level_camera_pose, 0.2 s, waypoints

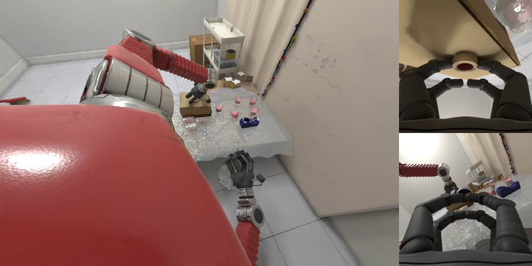R 166 521 280, -5 -16 99, 85 51 12, 0, tips 18 -9 130, 18 8 130, -18 6 129, -18 -6 129. L -43 566 695, -39 82 41, -72 0 -69, 36, tips 18 24 131, 18 -27 131, -18 -11 125, -18 11 125. Camera 695, 0 81 59, 100 0 0
R542630320495484599585551512000t500500500i500500500m500500500r500500500 L489642424461582541428500431036t500500500i500500500m500500500r500500500

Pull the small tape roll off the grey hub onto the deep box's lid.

Rt500508495i500486491m500488492r500512492 L489642424461582541428500431022t500501500i500501500
